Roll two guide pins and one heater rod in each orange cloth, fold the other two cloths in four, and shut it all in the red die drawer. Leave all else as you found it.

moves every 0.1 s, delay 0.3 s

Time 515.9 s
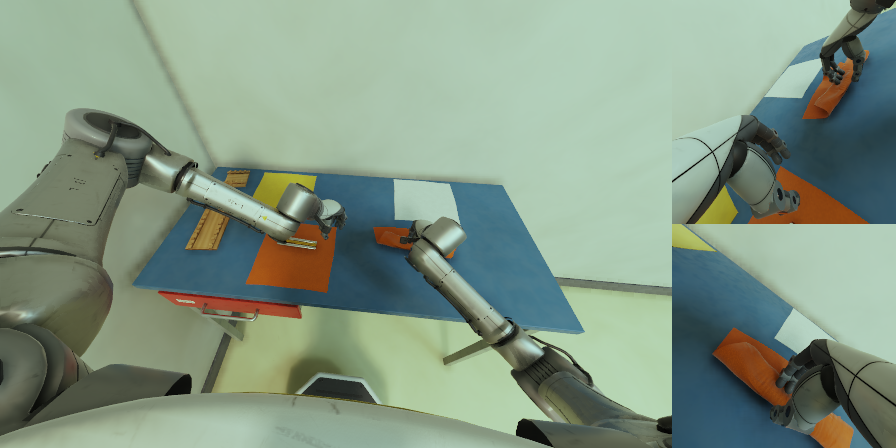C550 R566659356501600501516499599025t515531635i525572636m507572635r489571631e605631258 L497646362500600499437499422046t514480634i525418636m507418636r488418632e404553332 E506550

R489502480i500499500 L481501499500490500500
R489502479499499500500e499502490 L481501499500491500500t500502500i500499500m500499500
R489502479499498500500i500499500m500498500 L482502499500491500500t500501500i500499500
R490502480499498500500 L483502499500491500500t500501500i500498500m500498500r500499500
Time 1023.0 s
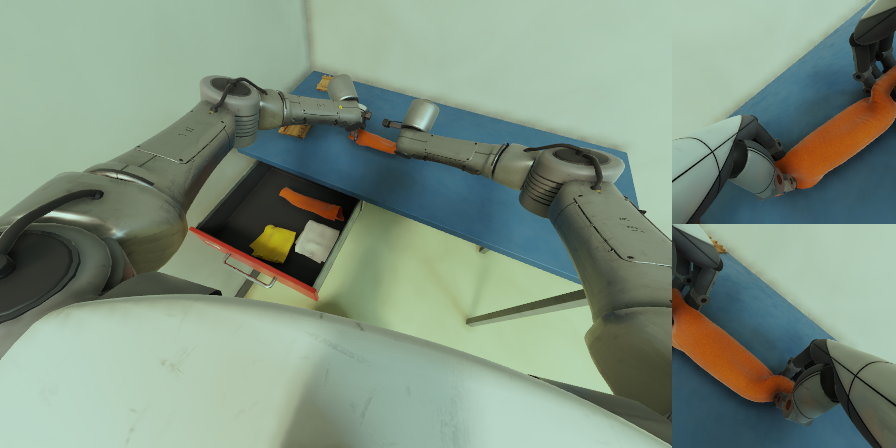C560 R563644410500600500539500592001t518546632i526563635m506565635r489560632e597573310 L521644431500600498452498412002t516462636i526443636m507445637r489448632e450566348 E514560

Rt506543471 Lt509447465
Rt506543471m498482492 Lt509447465
Rt506543471 Lt509447465
R500498499t506543471 L499498498t509447465
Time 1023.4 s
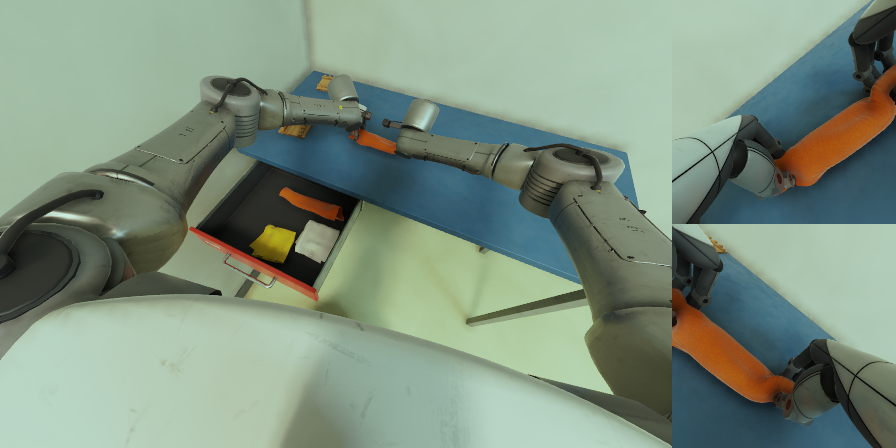C560 R563644410500600500540500592001t518547632i525562635m508565635r489558632e597573310 L521645431499600498452498412000t517459635i525442636m507444637r489448632e450566348 E514560

R500495499t506543471r500499499 L499495498t509447465
R500493499t507543471 L500493498t509447465
R500491498t507543471i495470485 L500491498t509447464i493533481
R500491498t507543471 L499491498t509447465
R500491498t507543471i495470485e498494503 L499491498t509447465
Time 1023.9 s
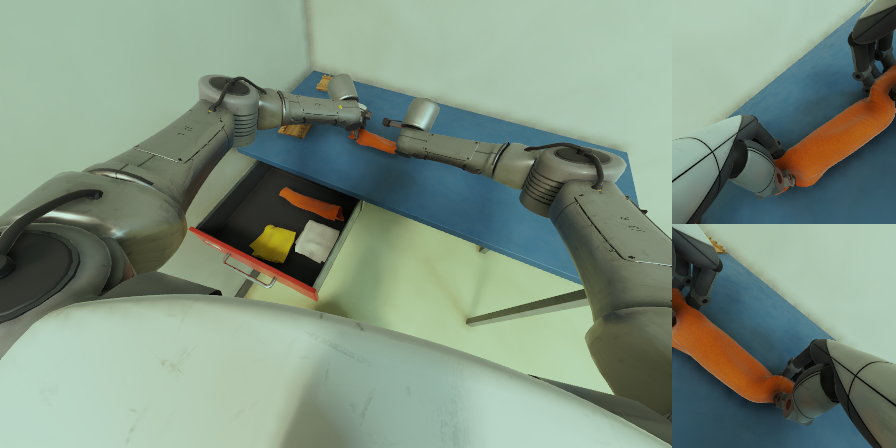C560 R563644410500600500539500592001t518546632i525563635m506564636r489558631e598573310 L521644430499600498452498412000t517459635i525442636m507444637r489448632e449566348 E514560

R500492498t507544470 L499491498t509447465
R500491499t507544470r500499500 L499491498t509447465e505494501
R500491499t507544470i495470484m499482491 L499491498t509447464
R500491498t507544470 L500491498t509447464
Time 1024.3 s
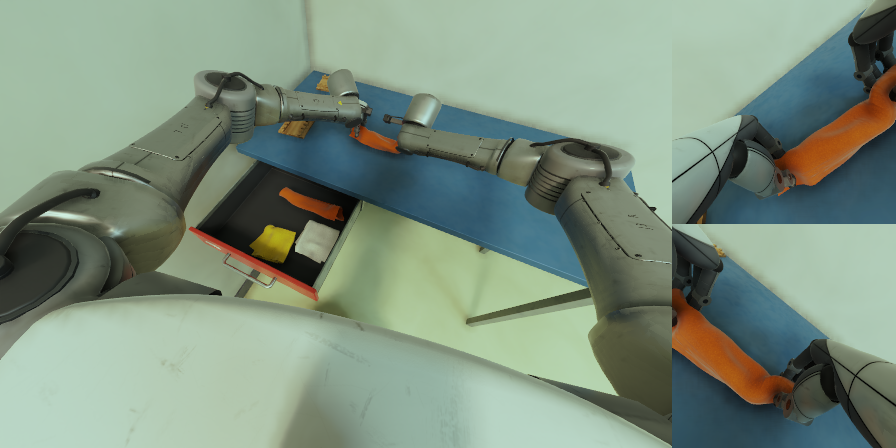C560 R563641410500600500540500592001t518546632i524562635m506564636r489557631e599571310 L521641430499600498452498412000t517459635i525442636m507443637r489448632e448564348 E514560

R500492498t507544470 L500491497t509447464
R500491499t507544470 L500491498t509447465
R500491498t507544470 L499491498t509447465
R500491498t507544470 L499492498t509447465
